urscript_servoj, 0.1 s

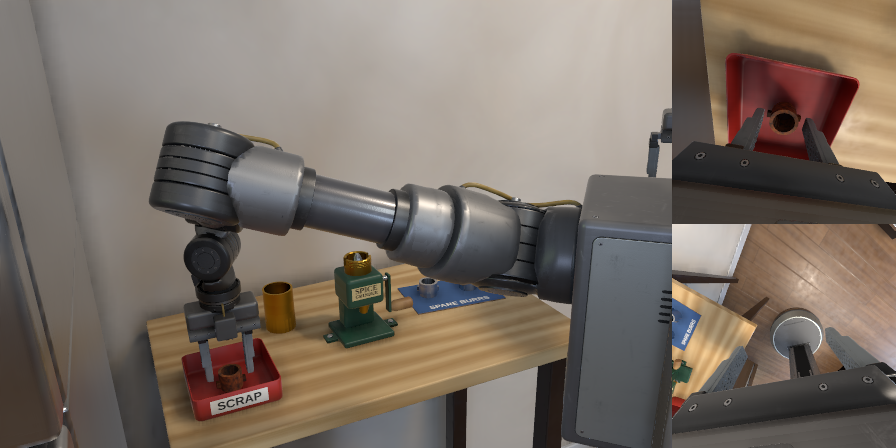R joints 152 -10 -132 93 -28 58 -157, 455 30 1113, 0 0 -100, 0 -100 0, 110. L joints 57 133 -87 111 -62 13 114, 44 692 878, 0 0 -100, 67 -74 0, 54. Torso joints 645. Camera -648 154 1436, 85 40 -35, 41 -91 -6
servoj([2.6497, -0.1768, -2.3033, 1.6150, -0.4859, 1.0123, -2.7397]) # right
rq_move(0) # right
servoj([0.9863, 2.3230, -1.5108, 1.9319, -1.0779, 0.2296, 1.9903]) # left
rq_move(129) # left
set_torso([0.645])

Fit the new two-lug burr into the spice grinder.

servoj([2.6498, -0.1750, -2.3035, 1.6170, -0.4856, 1.0110, -2.7400]) # right
servoj([0.9409, 2.3620, -1.4241, 1.9423, -1.1153, 0.2876, 1.9876]) # left
rq_move(101) # left
